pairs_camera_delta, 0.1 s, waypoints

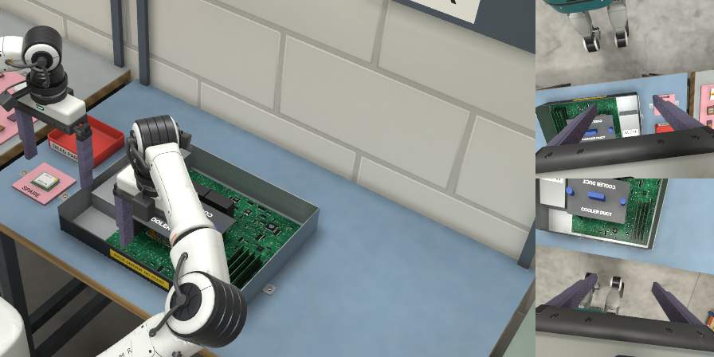R -185 131 1427, -7 74 66, 84 40 -36, 128. L -392 -23 1572, -7 74 66, -84 -40 36, 128. Base. Camera 1265, 7 -75 -66

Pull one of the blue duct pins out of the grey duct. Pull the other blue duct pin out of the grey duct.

R: position x=+0 y=+0 z=+1 rotation rx=-0.1 ry=-0.1 rz=+0.0 | L: position x=+0 y=+0 z=+0 rotation rx=-0.1 ry=+0.0 rz=+0.1 | base forward=+27 left=+0 turn_left=-0.4
